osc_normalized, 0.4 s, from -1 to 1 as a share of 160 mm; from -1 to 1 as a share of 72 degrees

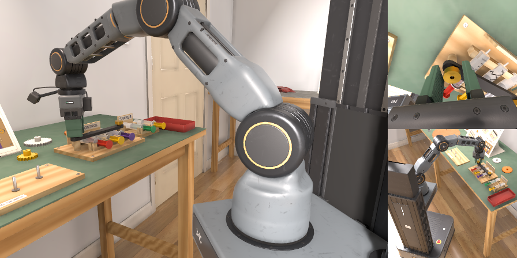R 434 -404 69, 0 0 -100, -1 -100 0, 33. Base. Camera 325 390 259, -28 -93 -24, -96 28 1

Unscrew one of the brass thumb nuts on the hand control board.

[0.000, 0.000, 0.000, 0.000, 0.000, 0.000, 0.65, 0.000, 0.000, 0.000]
